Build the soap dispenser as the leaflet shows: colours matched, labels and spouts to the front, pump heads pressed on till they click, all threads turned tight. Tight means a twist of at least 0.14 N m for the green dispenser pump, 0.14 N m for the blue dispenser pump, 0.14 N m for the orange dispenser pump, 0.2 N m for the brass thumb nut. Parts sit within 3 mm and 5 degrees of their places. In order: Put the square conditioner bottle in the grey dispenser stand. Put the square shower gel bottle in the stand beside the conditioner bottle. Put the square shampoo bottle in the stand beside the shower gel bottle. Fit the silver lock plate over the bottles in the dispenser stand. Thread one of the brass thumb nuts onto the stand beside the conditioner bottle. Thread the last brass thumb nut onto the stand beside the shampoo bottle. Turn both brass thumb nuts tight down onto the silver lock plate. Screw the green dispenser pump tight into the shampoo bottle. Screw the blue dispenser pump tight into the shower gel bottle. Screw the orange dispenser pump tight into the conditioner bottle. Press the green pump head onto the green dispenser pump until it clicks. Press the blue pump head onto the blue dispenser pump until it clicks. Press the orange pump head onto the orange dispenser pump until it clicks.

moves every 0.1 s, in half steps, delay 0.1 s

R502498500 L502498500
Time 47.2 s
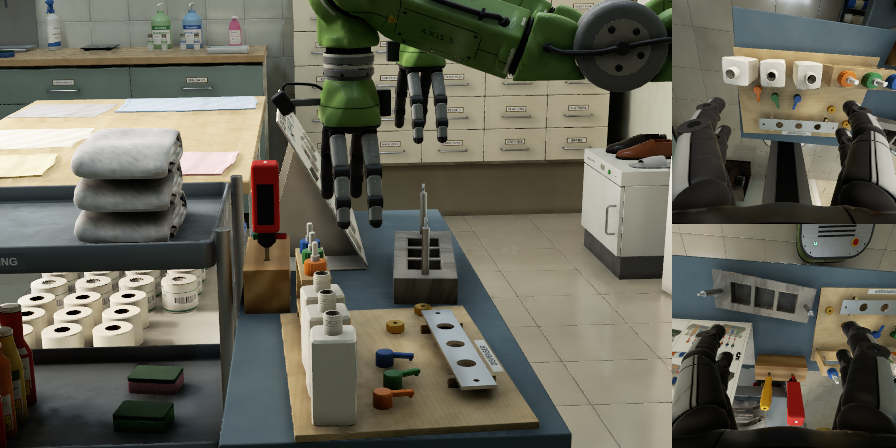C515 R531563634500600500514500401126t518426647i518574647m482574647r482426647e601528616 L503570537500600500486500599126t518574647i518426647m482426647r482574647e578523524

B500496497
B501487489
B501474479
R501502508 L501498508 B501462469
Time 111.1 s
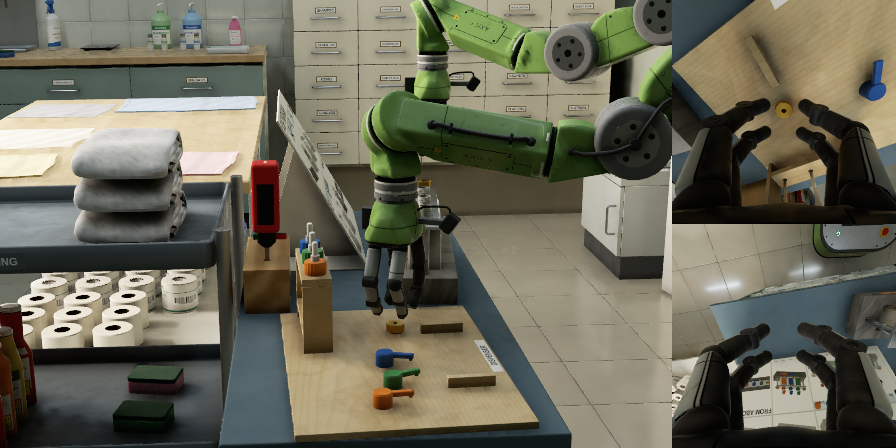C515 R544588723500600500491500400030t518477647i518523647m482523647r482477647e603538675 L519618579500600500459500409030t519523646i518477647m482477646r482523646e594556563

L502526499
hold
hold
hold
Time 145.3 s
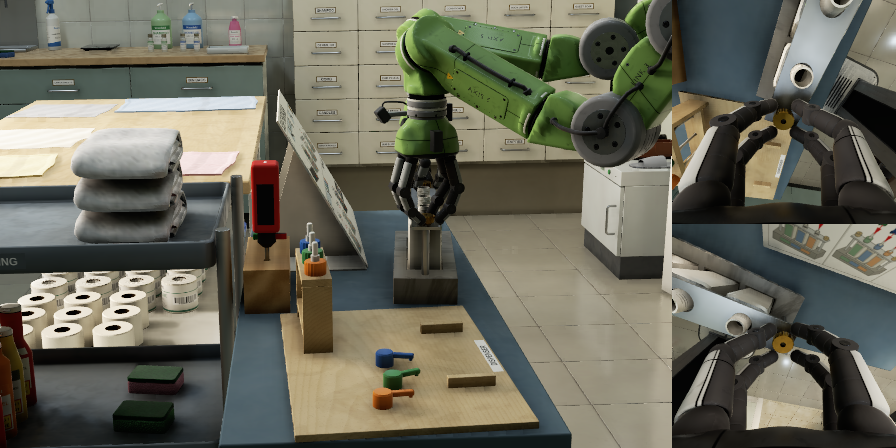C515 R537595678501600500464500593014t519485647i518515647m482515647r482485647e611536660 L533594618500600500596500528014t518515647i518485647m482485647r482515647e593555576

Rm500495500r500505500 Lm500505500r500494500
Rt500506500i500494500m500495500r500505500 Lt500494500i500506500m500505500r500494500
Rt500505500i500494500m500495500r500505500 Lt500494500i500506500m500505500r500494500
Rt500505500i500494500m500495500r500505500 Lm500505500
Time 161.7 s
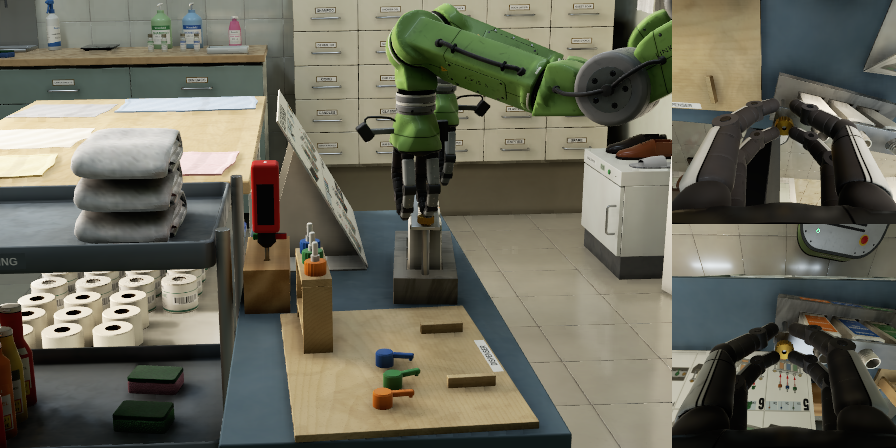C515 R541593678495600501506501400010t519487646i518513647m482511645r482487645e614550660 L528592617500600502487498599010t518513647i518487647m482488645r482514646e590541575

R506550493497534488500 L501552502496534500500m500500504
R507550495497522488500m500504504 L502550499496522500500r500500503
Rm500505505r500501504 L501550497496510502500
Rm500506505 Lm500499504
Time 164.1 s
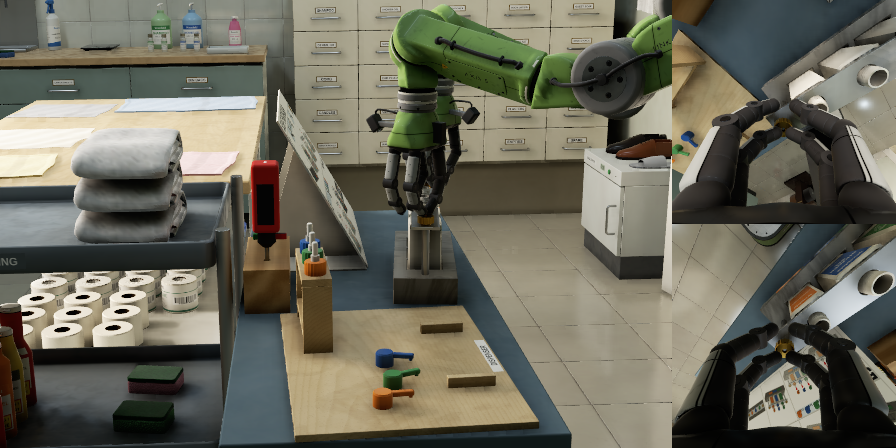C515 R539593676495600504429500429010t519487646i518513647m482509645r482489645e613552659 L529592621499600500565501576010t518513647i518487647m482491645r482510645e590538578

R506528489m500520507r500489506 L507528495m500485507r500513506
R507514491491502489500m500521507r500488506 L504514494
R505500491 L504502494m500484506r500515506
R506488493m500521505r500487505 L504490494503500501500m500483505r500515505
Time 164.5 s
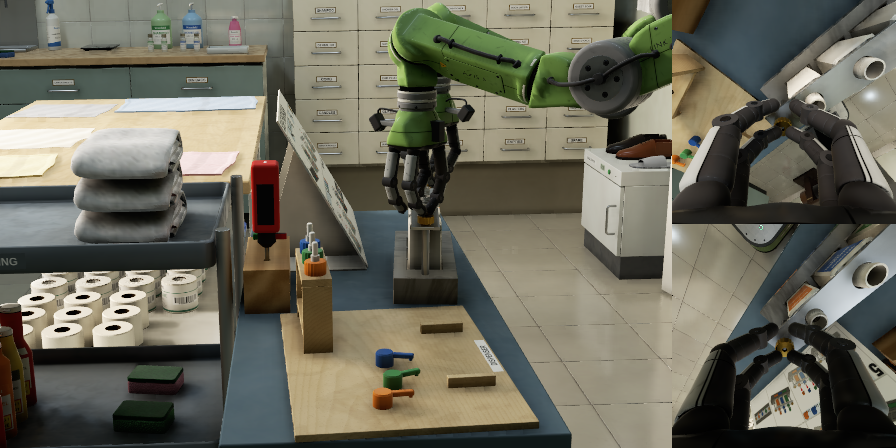C515 R539592675498600502426500433010t519487646i518513647m482512647r482489647e612552659 L529592622501600499569501572010t518513647i518487647m482490647r482511647e591538577

R503480497m500511502 L505482496
R502482499m500490497r500500499 L504482498m500499499r500496497
Rm500485495r500507496 Lm500509496r500490496
Rm500488496r500508496 L502500499m500511496r500491496
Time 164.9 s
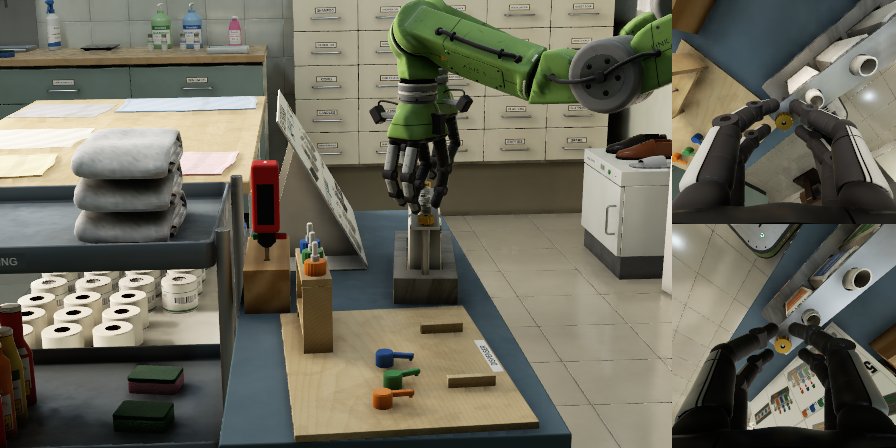C515 R539589675500600500426500433010t519487646i518513647m482522650r482480650e611550659 L530589621500600500569500572010t518513647i518487647m482478650r482520650e592537577

hold
Rm500497499
hold
L501504497m500501499
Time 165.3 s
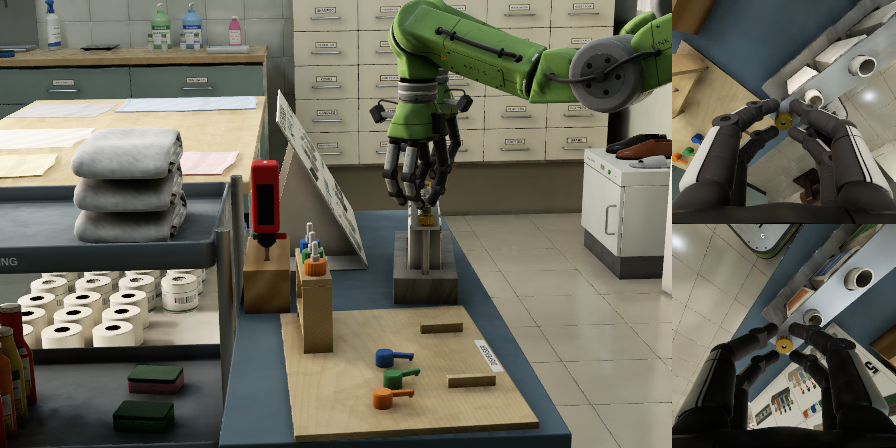C515 R539589675501600500426500433010t519487646i518513647m482513647r482486647e611549660 L529589621500600500569500572010t518513647i518487647m482487647r482513647e592537577

R501502497
L504504498
hold
L502502499
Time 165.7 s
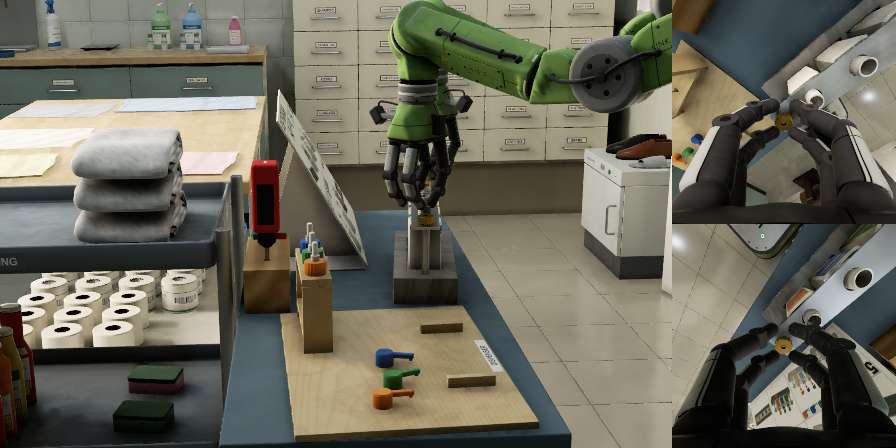C515 R539589675501600500426501433010t519487646i518513647m482513646r482487647e611550660 L530589621500600500569500572010t518513647i518487647m482488646r482513647e592537577

hold
R502504499500494500500
R503510501500478500500
R506512504500458500500
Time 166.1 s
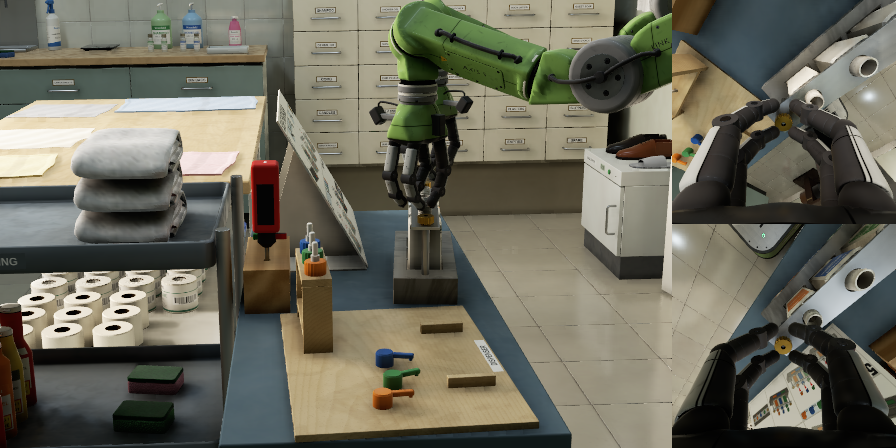C515 R539590675501600500428501430010t519487646i518513647m482513646r482487647e611550660 L529589621500600500569500572010t518513647i518487647m482488646r482513647e592537577

R508508508501438502500
R508502509501424502500
R507500510500422500500
R506498508500432500500
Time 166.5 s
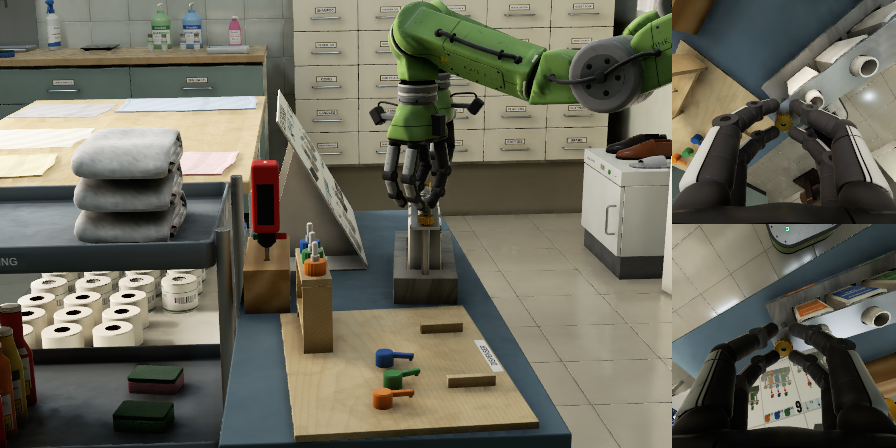C515 R540591677500600500467500405010t519487646i518513647m482513646r482487647e613549660 L529589621500600500569500572010t518513647i518487647m482488646r482513647e592537577

R504500505500450500500
R503500503500468500500
hold
hold
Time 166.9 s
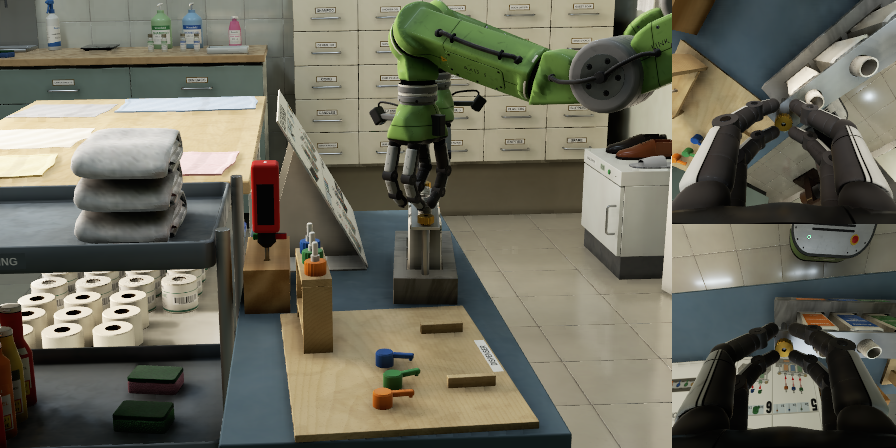C515 R541591678500600500500500400010t519487646i518513647m482513646r482487647e613548660 L529589621500600500569500572010t518513647i518487647m482488646r482513647e592537577

hold
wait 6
R502496499
hold
hold
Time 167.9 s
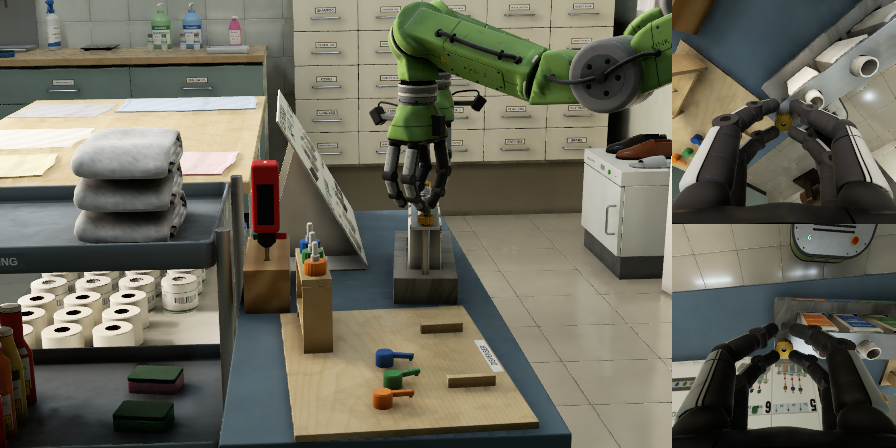C515 R541591678500600500499500400010t519487646i518513647m482513646r482487647e613547660 L529590621500600500569500572010t518513647i518487647m482488646r482513647e592537577

hold
R502502499
R501506497501498502500
R501512497
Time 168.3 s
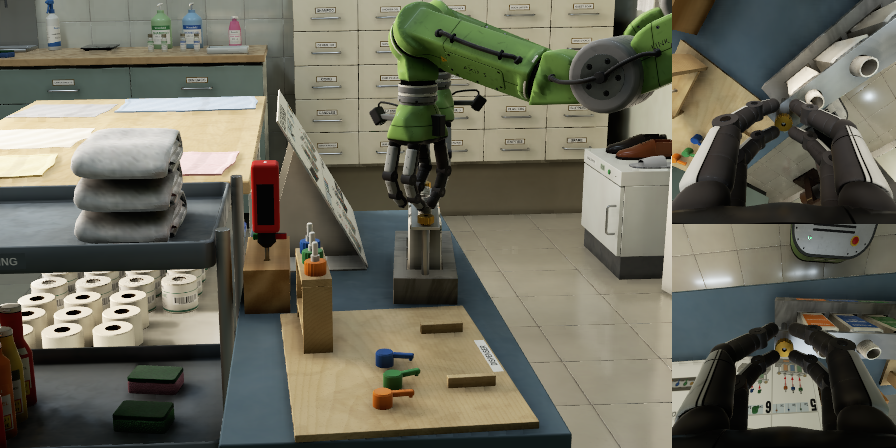C515 R541591678500600500499500400010t519487646i518513647m482513646r482487647e613547660 L529590621500600500569500572010t518513647i518487647m482488646r482513647e592537577

R504516498
R504520498
R506526498
Rm500500501
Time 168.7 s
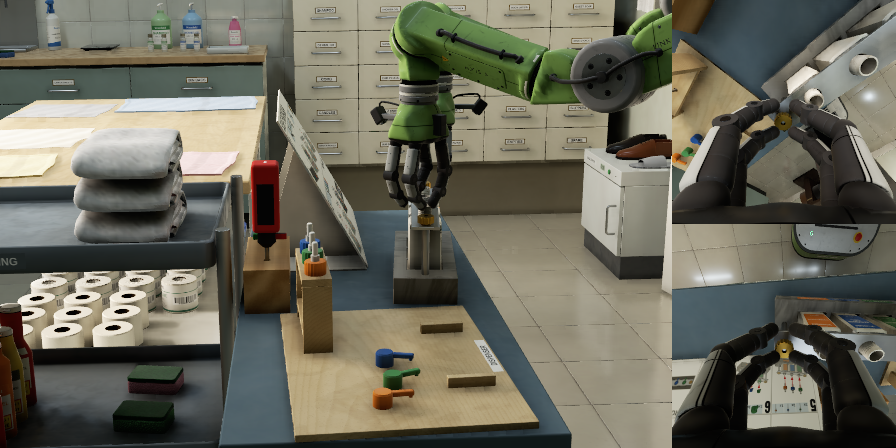C515 R541592678498600501500501400010t519487646i518513647m482513646r482487646e614549660 L530589621500600500569500572010t518513647i518487647m482488646r482513647e592537577

hold
hold
R507536501m500500502r500501502
R507546501499502494500
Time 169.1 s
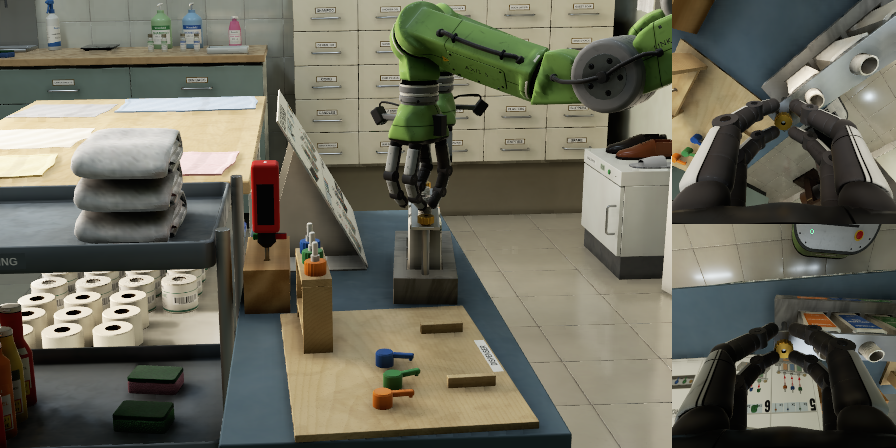C515 R541592678497600501500501400010t519487646i518513647m482513645r482487645e614549659 L530589621500600500569500572010t518513647i518487647m482488646r482513647e591537577

R508546499499514492500
R507546497499528492500m500500503
R507546495496536491500m500500503
R507546495496536491500m500501504r500501503
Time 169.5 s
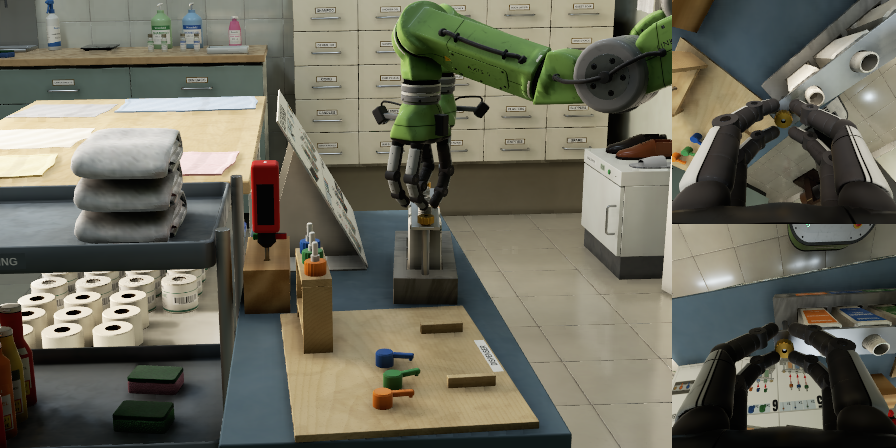C515 R540593678495600502488501401010t519487646i518513647m482512645r482487645e614550659 L530589621500600500569500572010t518513647i518487647m482488646r482513647e591537577

R508546494496524491500
Rr500500504
R510546498m500504505
Rr500500504
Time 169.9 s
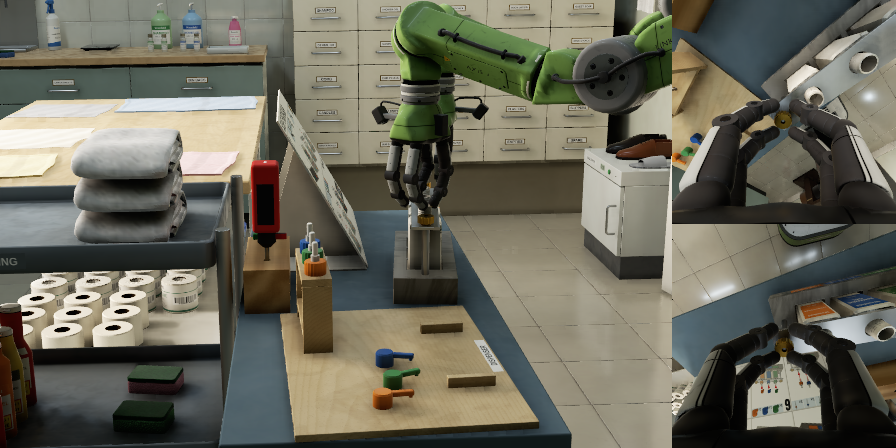C515 R540592677495600502475501403010t519487646i518513647m482510645r482487646e614551659 L530589621500600500569500572010t518513647i518487647m482488646r482513647e591537577

R510546498495504489500m500505505
R511548495495516489500m500506504
R512550493495528489500m500507504
R511550491495536489500m500508504
R511550491495534489500
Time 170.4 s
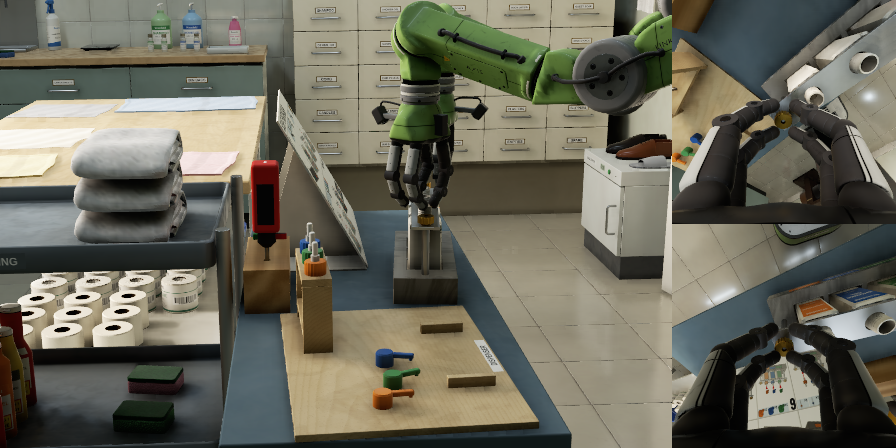C515 R540592677495600502465500406010t519487646i518513647m482510646r482488646e614551659 L530589621500600500569500572010t518513647i518487647m482488646r482513647e591537577

R511548491493522490500m500509505r500498504
R514548492493510488500m500510505
Rr500497504
Rm500511505
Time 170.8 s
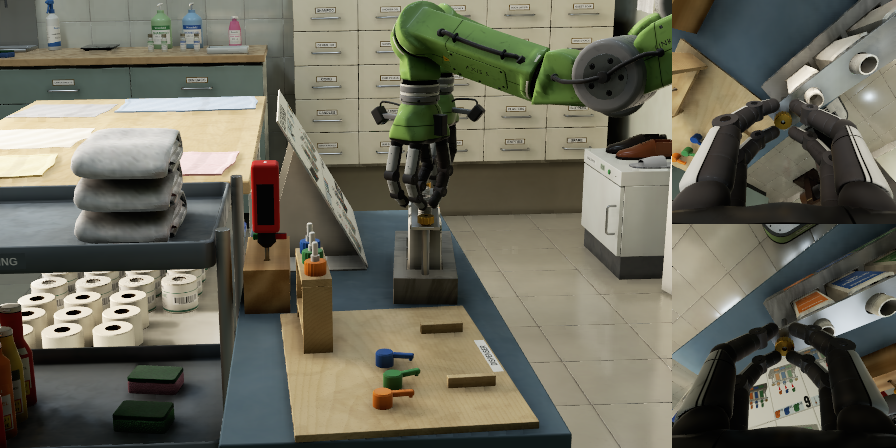C515 R539592677495600503451500413010t519487646i518513647m482510646r482489646e614551659 L530589621500600500569500572010t518513647i518487647m482488646r482513647e591537577

R514550492493504490500m500512505r500496504
R516550487493514490500r500495504
R516550482493526490500m500513505
R516550482493534488500m500514505
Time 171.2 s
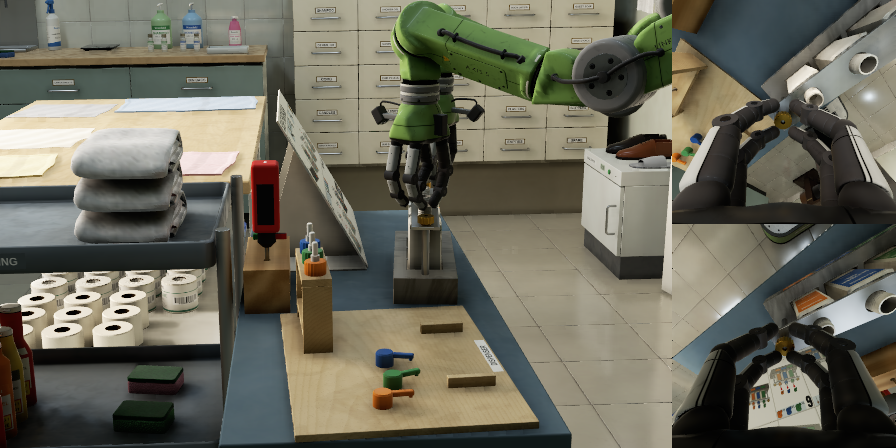C515 R539592677495600503447500415010t519487646i518513647m482510646r482489646e614551659 L530589621500600500569500572010t518513647i518487647m482488646r482513647e591537577

R514548483491534489500r500494505
R513536486491522489500m500515505r500493505
R512524488m500516505r500492505
R509510490m500516505r500490505
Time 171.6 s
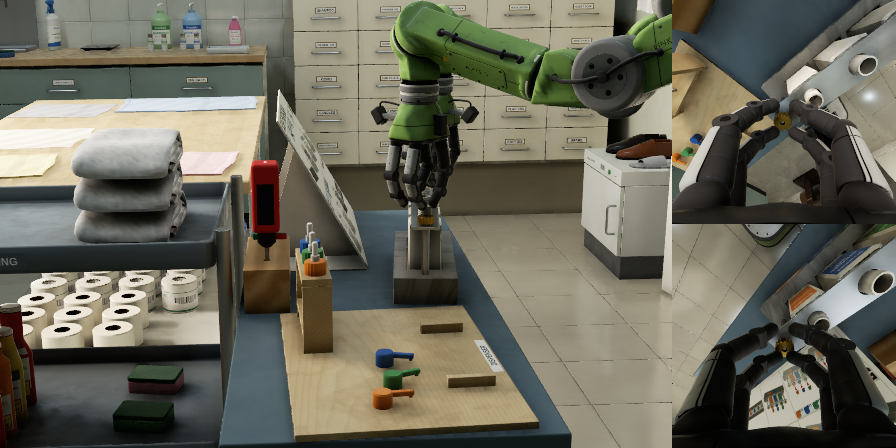C515 R539592676496600503431500428010t519487646i518513647m482510646r482491646e614552659 L530589621500600500569500572010t518513647i518487647m482488646r482513647e591537577

R507498491r500489505
R504488494m500515505r500489505
R503480497m500499500
R502482499m500490497r500497500
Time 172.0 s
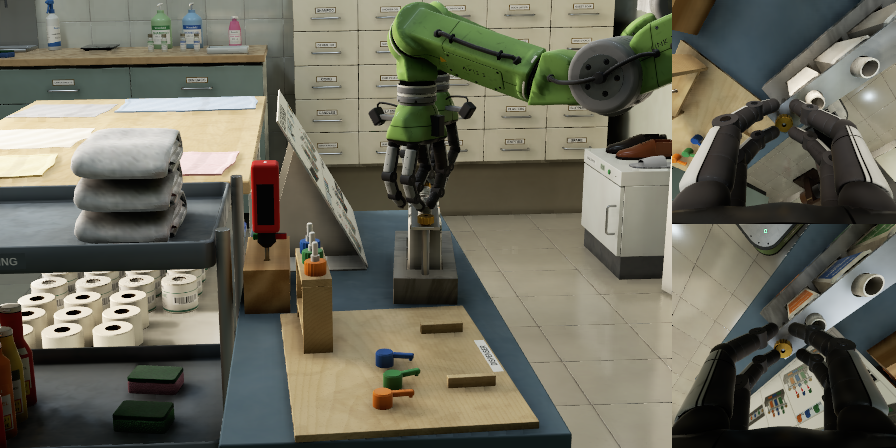C515 R539591675500600501431500428010t519487646i518513647m482525650r482484650e612550659 L529590621500600500569500572010t518513647i518487647m482488646r482513647e592537577

Rm500489496r500505496
Rm500493497r500506496
hold
Rr500502499
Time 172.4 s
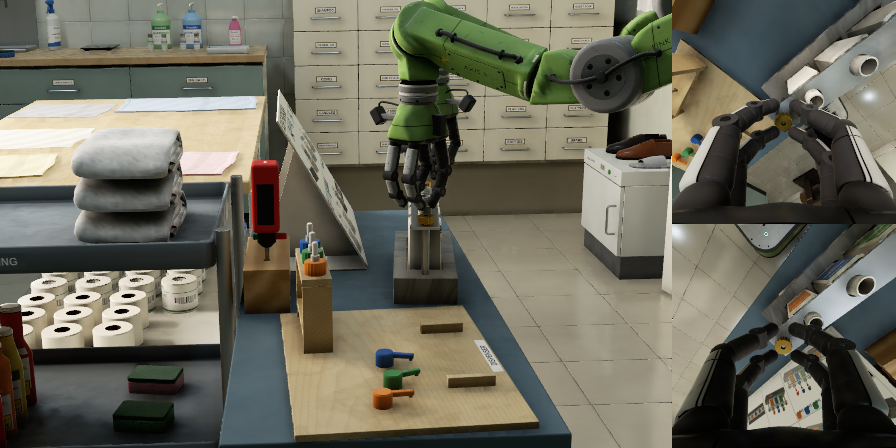C515 R540589675500600500430500428010t519487646i518513647m482515647r482485648e611549659 L530589621500600500569500572010t518513647i518487647m482488646r482513647e592537577

Rm500499500
R504498514t500494500i500506500m500505500r500495500 L495498489500486500500t500505500i500495500m500494500r500505500
R506498541t500490500i500510500m500510500r500490500 L480496474500460500500t500510500i500490500m500489500r500510500
R508498570m500509500 L461492456500430500500r500509500
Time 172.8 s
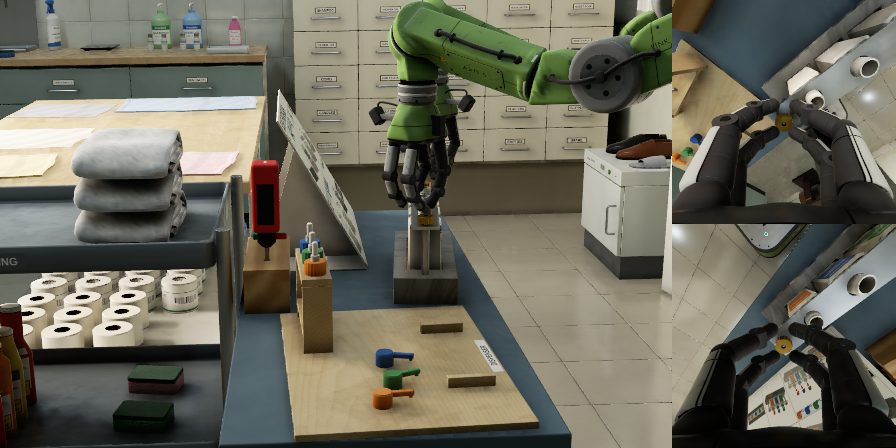C515 R540589676500600500430500428013t519486646i518514647m482514647r482486647e611549660 L529589621500600500566500575012t518514647i518486647m482486646r482514647e591537577

R508498596 L447490442500406500500
R510498611 L439488434500392500500
R511498617 L438488431500386500500
R513498616 L437486429498386501500
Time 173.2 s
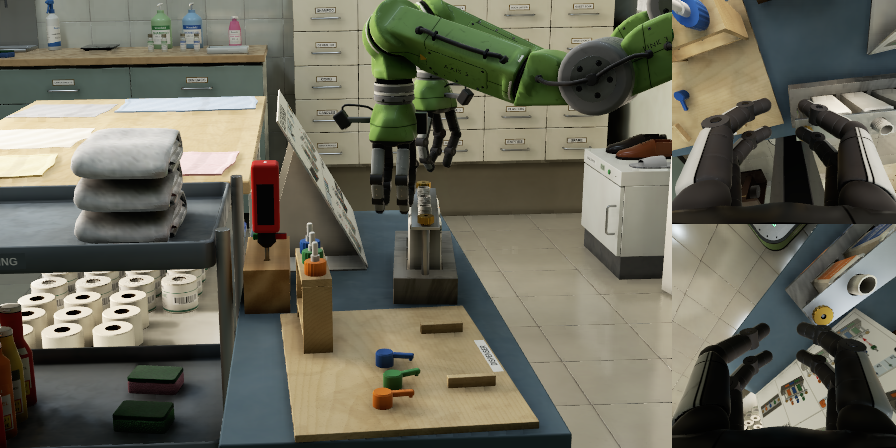C515 R541588695500600499431500428030t519477646i518523647m482523647r482477647e608548665 L518587610501600500509500600029t518523647i518477647m482477646r482523647e586538575

R511496613 L439486428498384501500
R510496596e478482540 L440486430498384501500
R508496570 L438486431498386501500
R506496541 L437486429499388503500
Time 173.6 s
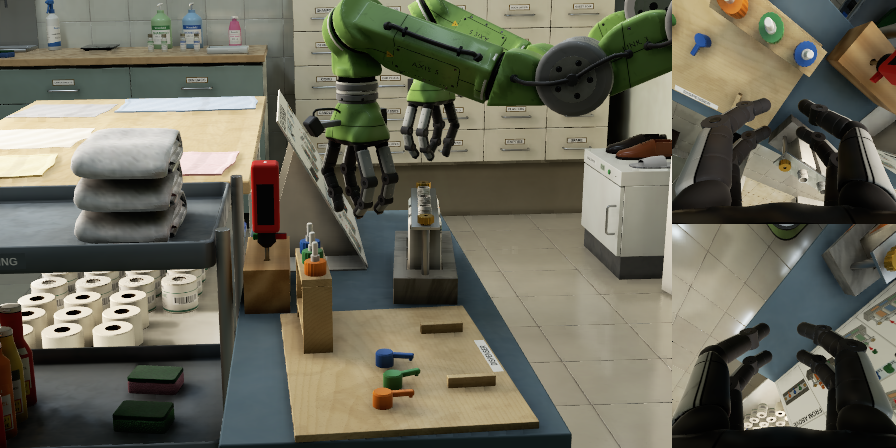C515 R543588718500600499430500428030t519477646i518523647m482523647r482477647e603545674 L505585595501600500431500573030t518523647i518477647m482477646r482523647e577537571

R503498516 L442490429499390503500
L453502442501408502500
L468520461500438500500
L485524480498466501500
